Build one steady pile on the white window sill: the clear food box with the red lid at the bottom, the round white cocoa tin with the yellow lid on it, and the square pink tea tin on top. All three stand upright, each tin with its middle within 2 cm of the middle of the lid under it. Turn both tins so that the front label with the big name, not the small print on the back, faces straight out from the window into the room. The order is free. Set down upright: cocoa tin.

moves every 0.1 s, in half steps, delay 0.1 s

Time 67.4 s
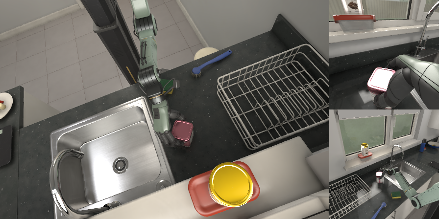C564 R486679305556580480466500406069t520511649i527599650m505599650r483597646e449651430

Rt500517499
hold
R500498500500504498500
R500496500500510498500
R502494502500516500500
R501490504500524500500
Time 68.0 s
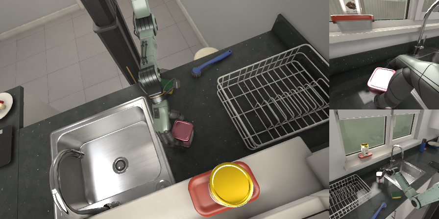C564 R486679305556580478463501407069t520511649i527598650m505599650r483597646e450652431

R501488504500530500500
R501488504500534500500
R504488503500536500500
R504490503500536500500
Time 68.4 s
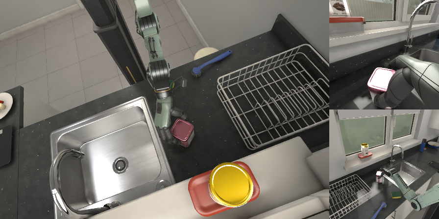C564 R486677306550580466443501418069t520511649i527598650m505599650r483597646e452652434

R504492503500534500500
R504496503500534502500
R504498503500534502500
R504504503500530500500
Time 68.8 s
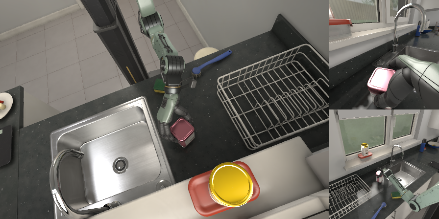C564 R486675305538580454423500436069t520511649i527598650m505599650r483597646e457652433

R502510500500524500500
R502516500500516500500
R500514502502508500500
R500506502
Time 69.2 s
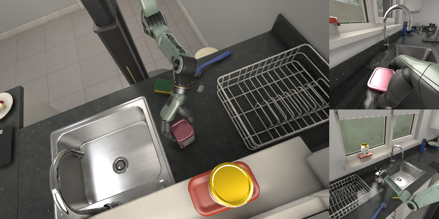C564 R486678305529580447412500452069t520511649i527598650m505599650r483597646e461650431

R500500502500500500500
hold
hold
R500498500
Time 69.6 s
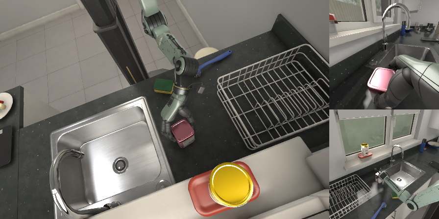C564 R486679306528580447412500453069t520511649i527598650m505599650r483597646e461650431

R500500500t500509500i500495500m500497500r500499500
Rt501500500i500499500m500499500r500499500
Rt500499500i500501500m500501500r500501500
Ri500501500
Rt499500500i500501500m500502500r500502500
Rt500499500i500502500r500502500
Rt500496500i500505500m500505500r500506500
Rt500492500i500509500m500508500r500511500
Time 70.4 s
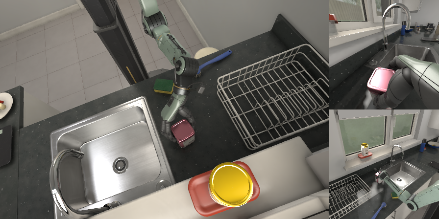C564 R486679306528580447412500453074t519508649i527601650m505602650r483599646e461650431

Rt500491500i500511500m500510500r500513500
Ri500509500m500508500r500510500
hold
hold
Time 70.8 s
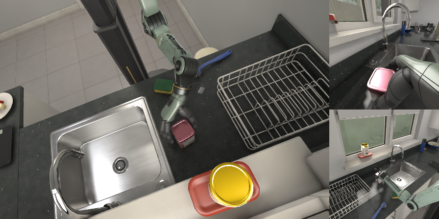C564 R486679306528580447412500453094t519499649i527613650m505612650r483613646e461650431

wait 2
R496486509t500499500i500501500m500502500r501502500
R490470518
R485462523500494500500t500497500i500503500m500503500r500503500
R483462523498488498500t500499500i500501500m500501500r500501500
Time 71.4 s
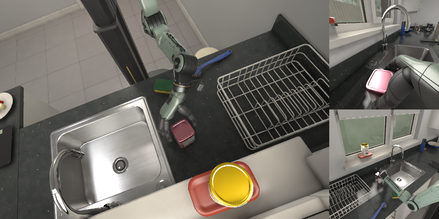C564 R485676307528580447412500453098t519498649i527614650m505614650r484615646e460651432

R485472513498480498500t500498500i500502500m501502500r500502500
R487486501498474500500
R491494494496472497500
R491496494496470497500m500501500
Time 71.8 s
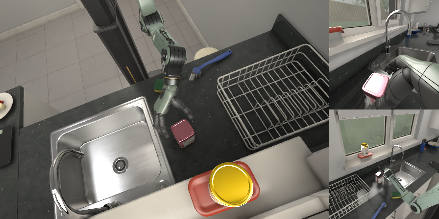C564 R482669310538579452421500438103t519495648i527617650m506617650r484618646e455653437

R491496494496470497500
R491496494496470497500
R491500492498468498500
R492500490499468496500
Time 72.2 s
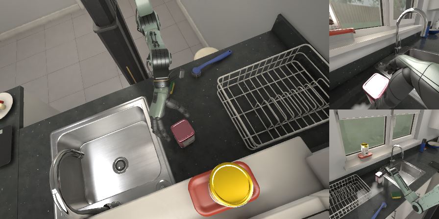C564 R481669309549577459436500423103t519495648i527617650m505617650r484618646e452654438

R492500488497468495500
R492500488497466495500
R492502488499466496500
R492502488499466496500
